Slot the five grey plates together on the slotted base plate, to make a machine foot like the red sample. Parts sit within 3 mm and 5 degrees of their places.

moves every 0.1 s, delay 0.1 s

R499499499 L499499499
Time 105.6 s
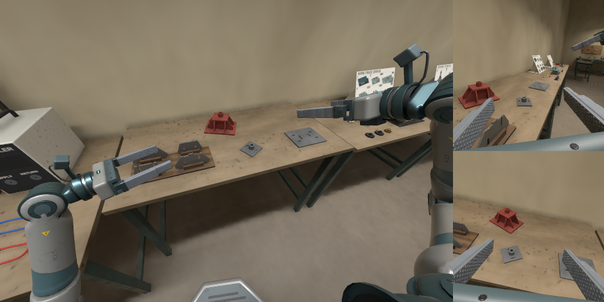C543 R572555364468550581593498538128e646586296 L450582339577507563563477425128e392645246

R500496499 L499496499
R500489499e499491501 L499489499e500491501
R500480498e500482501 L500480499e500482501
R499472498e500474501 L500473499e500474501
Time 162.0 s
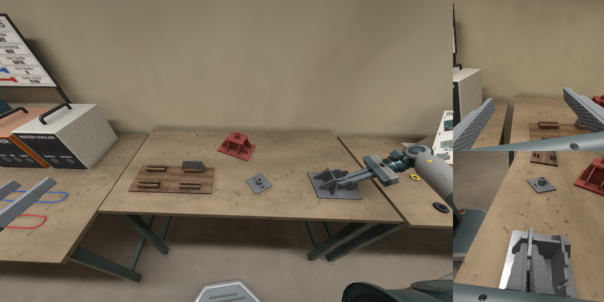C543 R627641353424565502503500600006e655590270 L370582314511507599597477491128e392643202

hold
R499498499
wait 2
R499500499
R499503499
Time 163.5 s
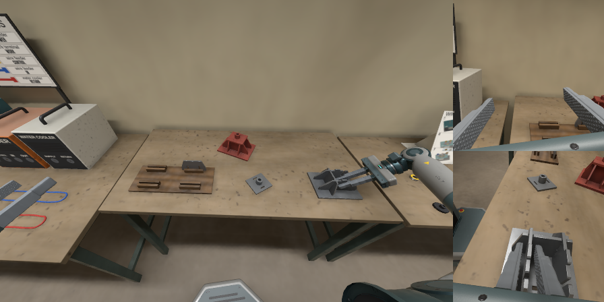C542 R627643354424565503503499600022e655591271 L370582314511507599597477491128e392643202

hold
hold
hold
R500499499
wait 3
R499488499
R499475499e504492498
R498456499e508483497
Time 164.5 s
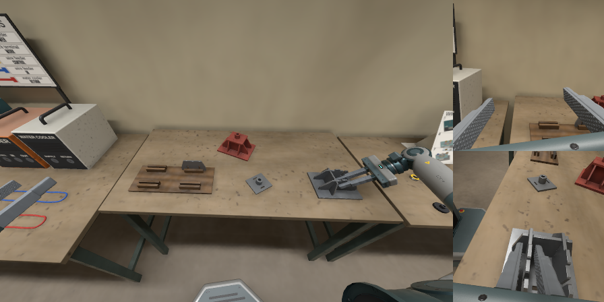C543 R627641354424565503503500600022e655591270 L370582314511507599597477491128e392643202

R493445500500500500503e509478497
R477448503e507481498
R458460506500500499500e503490500
R442477508500500499500
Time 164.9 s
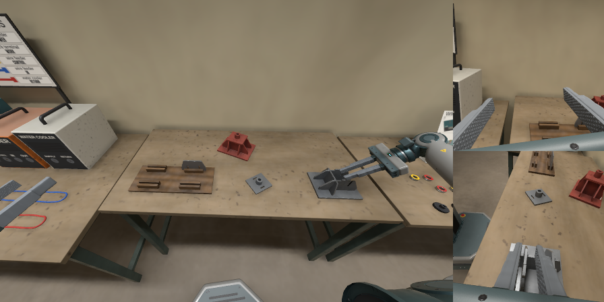C542 R625626354424565503503500600025e658584269 L370581314511507599597478491128e392643202

R435487510500500499504
R432493510500500499500
R432495511500501499503
R431495511500501499500
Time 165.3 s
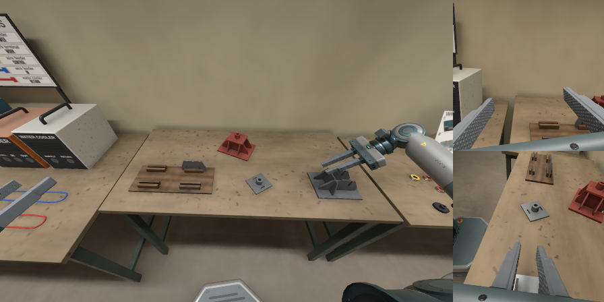C543 R604621357426567502503500600029e657586272 L370582314511507599597477491128e392643202

R431496511500500499500
R431496511501500499500
R431497511501500499504
R431497511501500498500
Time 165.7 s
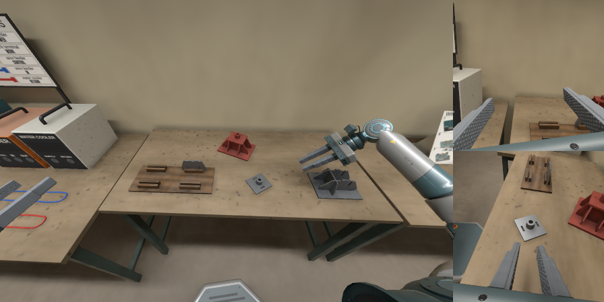C543 R578620362427569502503500600036e651592280 L370582314510507599597477491128e392643202

R431497511
R431498511500501499500
R431498510500501499503e463522538
R431499510
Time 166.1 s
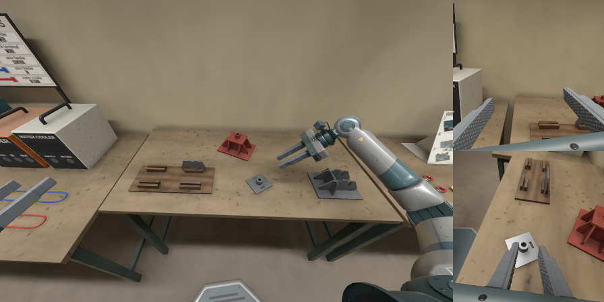C543 R555619366429570502504500600039e642599292 L370582314510507599597477491128e392643202

R432500510501500498500
R432500511
R432500511501500498500
R432501511500500498500
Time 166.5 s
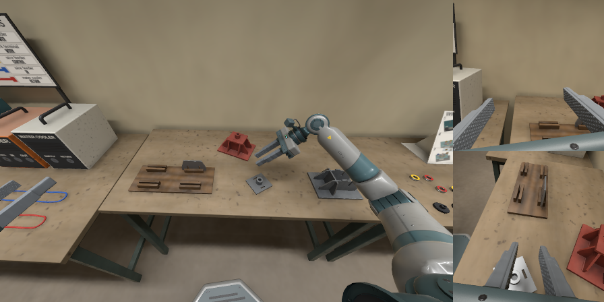C543 R531619370430572502503500600039e628605305 L370582314510507599597477491128e392643202

R432502510
R432503510500500498500
R433503510
R433504510501501498500e443505528
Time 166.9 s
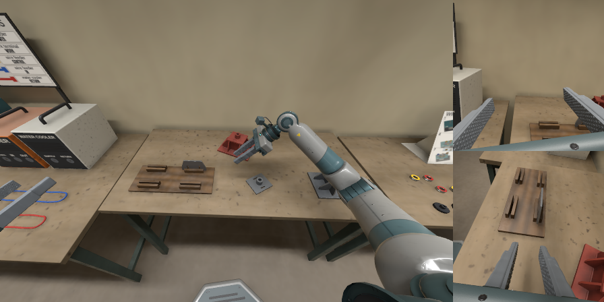C543 R510620373432573502503501600039e611608318 L370582314510507599597477491128e392643202

R433504510e442504525
R433504510501501498500e441501523
R434504510e441498522
R437503510500500498500e443495519
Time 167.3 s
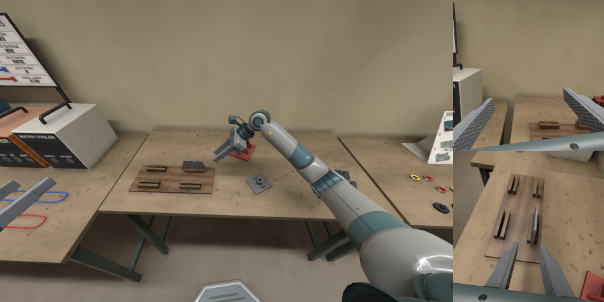C543 R484622378434575502504500600039e591609327 L370582313510507599597477491128e393643202

R443503509
R456502507
R469501504
R484501502501501500500
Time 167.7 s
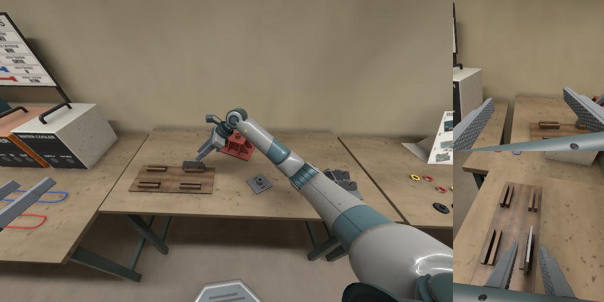C543 R465624381435576501503501600039e573607333 L370582313510507599597477491128e393643202

hold
hold
hold
R501499499
hold
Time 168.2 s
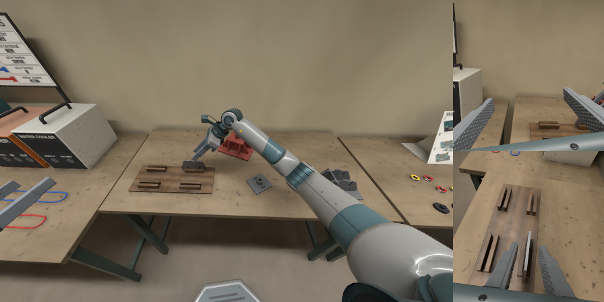C543 R462624381435576503504500600039e569607334 L370582313511507599597477491128e393643202

hold
hold
R503499500
hold
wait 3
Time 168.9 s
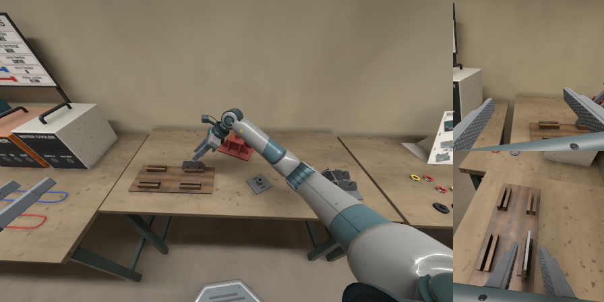C543 R463624381435576503504500600039e570607334 L370582313511507599597477491128e393643202

R497508499500500500497
R492518499500500500492
R486529499
R484533499500500500497
R485530499
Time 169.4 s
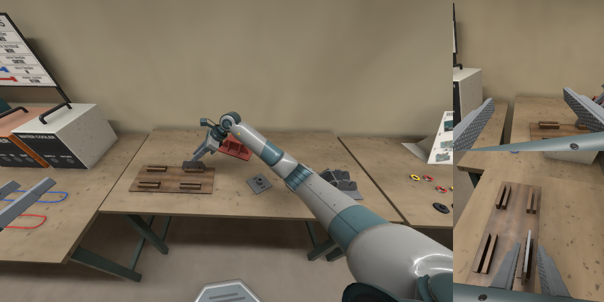C543 R460629382435576502504500600031e568608333 L370582313511507599597477491128e393643202

R488524499
R494514499
R498507499
hold
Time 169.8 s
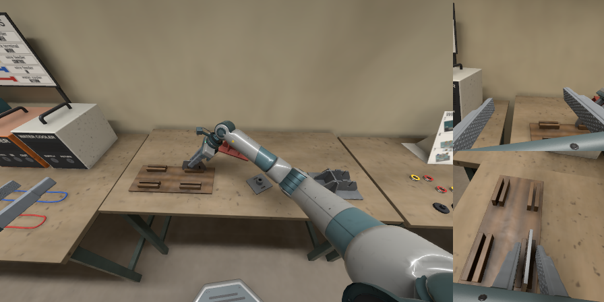C543 R455639381435576502504500600028e564612331 L370582313511507599597477491128e393643202

R501499499500500500472
hold
hold
hold
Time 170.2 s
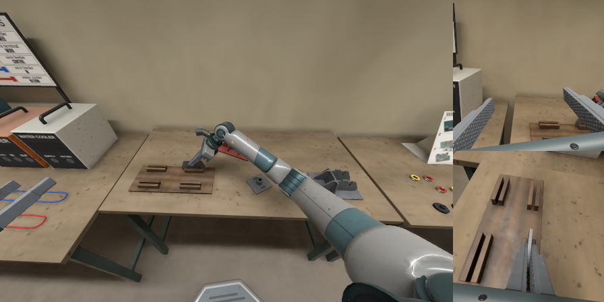C543 R455639381435576502504500600005e564612331 L370582313511507599597477491128e393643202

R501497499
R501489499
R501478499
R501462500e496486510
R501449499e495480513
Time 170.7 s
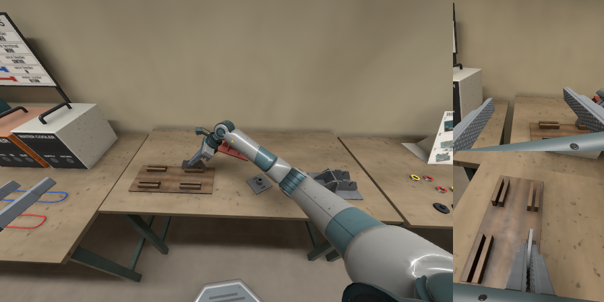C543 R455637381436576502504500600006e564611331 L370582313511507599597477491128e393643202

R501444499
R501448499
R501459499
R501471499
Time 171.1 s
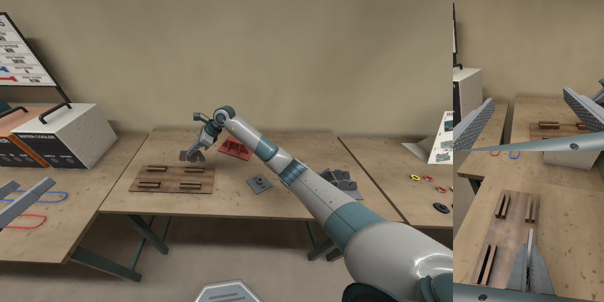C543 R455620381436577502504500600006e563603336 L370582313511507599597477491128e393643202

R501483499
hold
hold
R502498499
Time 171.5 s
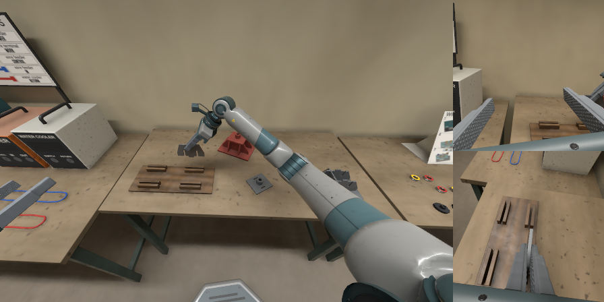C543 R455613381436576502504500600006e562599338 L370582313511507599597477491128e393643202

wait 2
R512497498501502500500
R525496497501505500500
R543495495500510501500
R557495494500514501500e547514486
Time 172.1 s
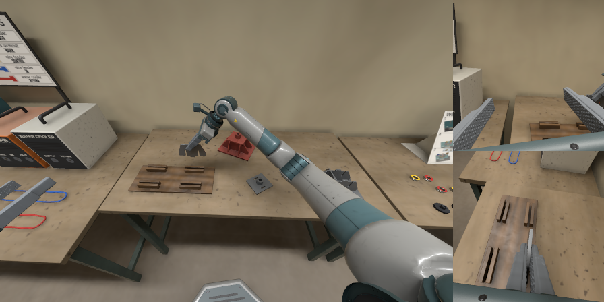C543 R457613381436577503505500600006e566600338 L370582313511507599597477491128e393643201

R566494493500516501500e553514483
R569495493500516500500e554512481
R569495493499516500500
R569494494499516500500
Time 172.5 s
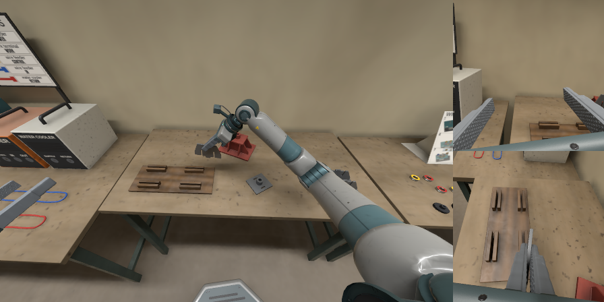C543 R476612380437576514521499598006e583605332 L370582313511507599597477491128e393643202

R570494493499517500500
R571495493500517500500
R571495493500517500500
R571495493500517500500
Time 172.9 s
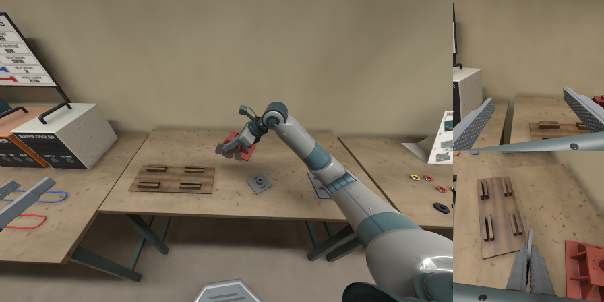C543 R499610378440576526540500591006e603607324 L370582313511507599597477491128e392643202

R570496493500517500500
R570496493500517500500e548495464
R571497493500517499500
R571497493499517499500
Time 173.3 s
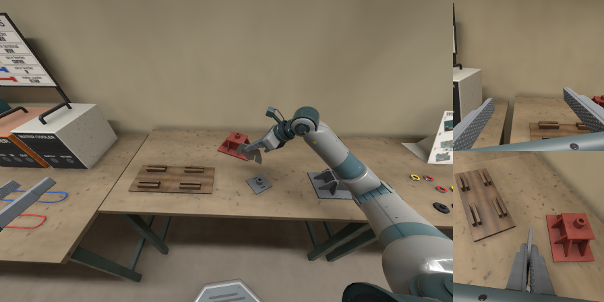C543 R526609376448576539560500580006e621605312 L370582313511507599597477491128e392643202

R571498493500517500500
R571498492500517500500
R571499492500517500500
R571499492500517499500
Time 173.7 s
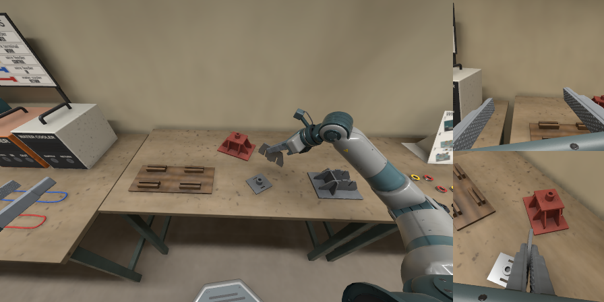C543 R550609373457576549575500566006e637601297 L370582314511507599597477491128e392643202

R570499492500517499500
R570499492500517499500
R569500491500517500500e532468448
R568500492500516500500e523480451
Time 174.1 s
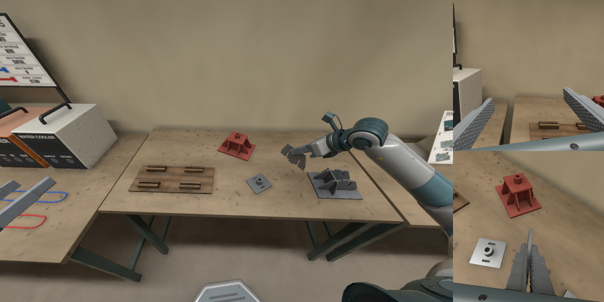C543 R575609371468576556587500549006e652592279 L370581314511507599597477491128e392643202

R568501491500516500500e512499455
R569502491500517499500e505511460
R571503491500518499500
R571502491500518499500
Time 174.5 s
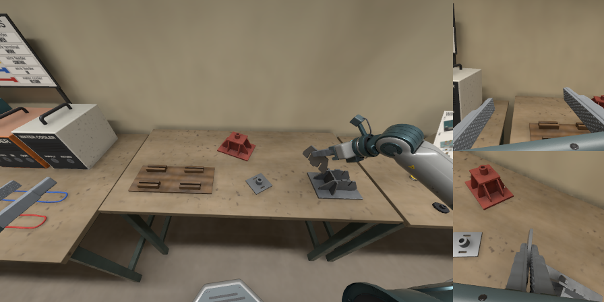C542 R598610369479576561595501532006e658589262 L370582314511507599597477491128e392643202

R572502490500518499500
R571502490500518499500
R568506490499517499500
R562510491500515500500
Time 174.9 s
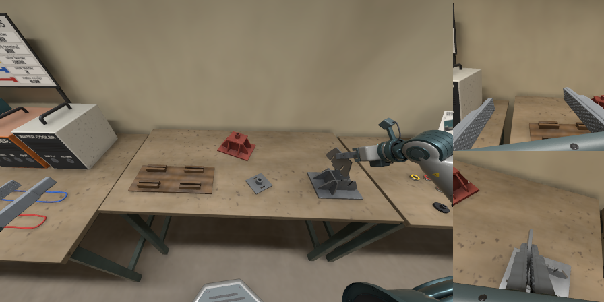C542 R623611366492576565599500512006e657595251 L370581314511507599597477491128e392643202

R545519492500511500500
R526524495
R509526497500503499500
R502523498
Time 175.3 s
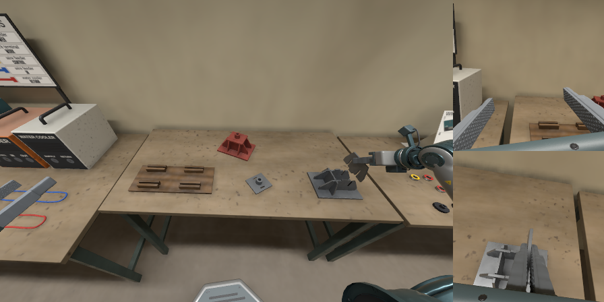C542 R640617364501576565600501498006e654602245 L370581314511507599597477491128e392643202

R499514499
hold
hold
R499498498
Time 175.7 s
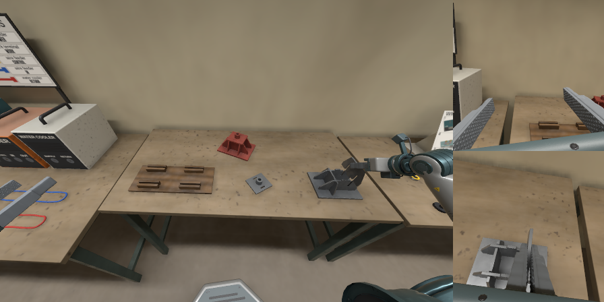C543 R641623364502576565600500497006e652605243 L370581314511507599597477491128e392643202

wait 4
R498497499
R497497499
hold
hold
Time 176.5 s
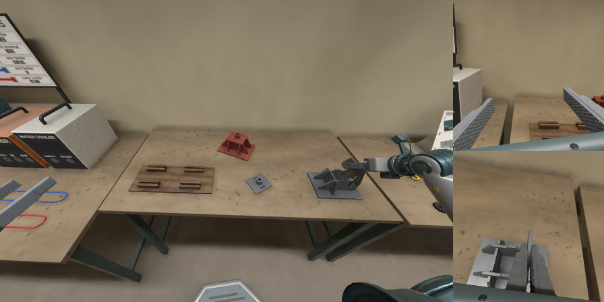C542 R640623364502576565600500497006e652605243 L370581314511507599597477491128e392643202

hold
R500500498
R500503498
R499508498
R499512498
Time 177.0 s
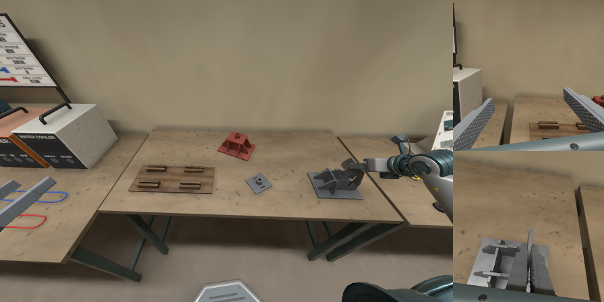C542 R640624364502576565600500497006e652605243 L370581314511507599597477491128e392643202

R499516499
R499518499
R499516498
R500511498
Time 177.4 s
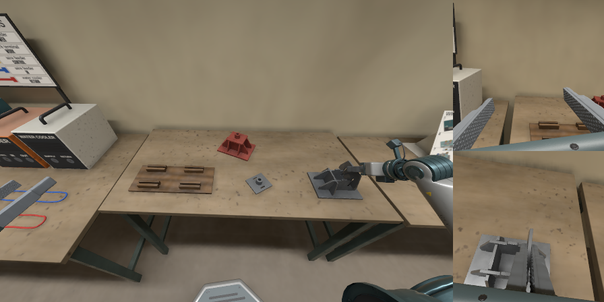C542 R640630364502576565600500497006e650608242 L370581314511507599597477491128e392643202

R500507498
R499505499
R499503499
hold
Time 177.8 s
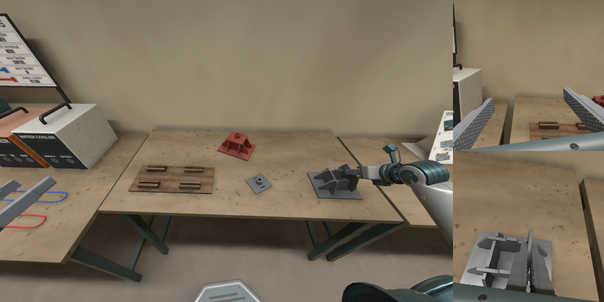C542 R640634364502576565600500497006e649610241 L370581314511507599597477491128e392643202

hold
hold
R499503498
R499509498
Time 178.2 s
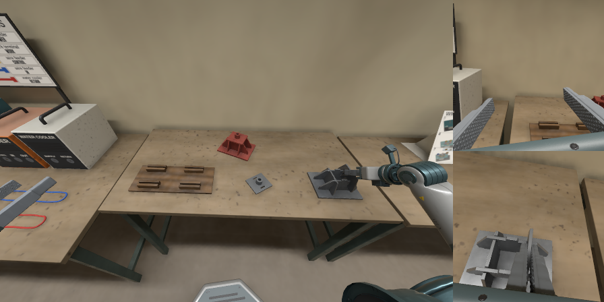C542 R640634364502576565600500497006e648611240 L370581314511507599597477491128e392643202

R499513498
R499512499
R499509499
R499506498
